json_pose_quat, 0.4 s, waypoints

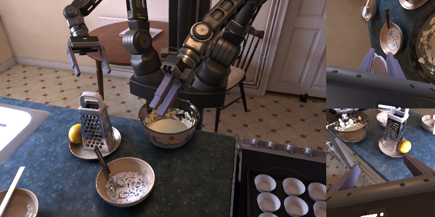R 360 -266 1075, 61 55 -58, 76 -62 21, 110. L 575 52 1110, 79 -29 -54, -44 35 -83, 31. Camera 1160 229 1551, -78 -22 -59, -27 96 0
{"right": {"position": [0.360, -0.266, 1.075], "rotation": [0.109, -0.779, -0.425, -0.448], "gripper": 0.110}, "left": {"position": [0.575, 0.052, 1.110], "rotation": [0.309, -0.436, 0.761, -0.368], "gripper": 0.031}}

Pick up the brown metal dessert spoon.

{"right": {"position": [0.361, -0.266, 1.074]}, "left": {"position": [0.618, -0.053, 1.089], "rotation": [0.152, -0.522, 0.755, -0.367]}}
